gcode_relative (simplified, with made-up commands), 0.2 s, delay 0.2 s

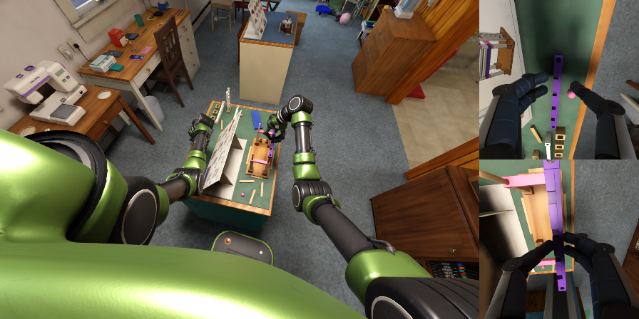R 640 7 239, 0 -3 -100, 8 -100 3, 11, tips 0 -15 146, 12 13 147, -12 13 147. L 588 425 73, 1 0 -100, -2 100 0, 33, tips 0 26 145, 12 -25 146, -12 -25 146. Base. Camera 99 21 934, 47 15 -87, 30 -96 0

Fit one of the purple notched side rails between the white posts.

T1 G91 G1 X0.0 Y0.0 Z0.0 A0.0 B0.0 C0.0 S0.0
T2 G91 G1 X0.0 Y0.0 Z0.0 A0.0 B0.0 C0.0 S33.6
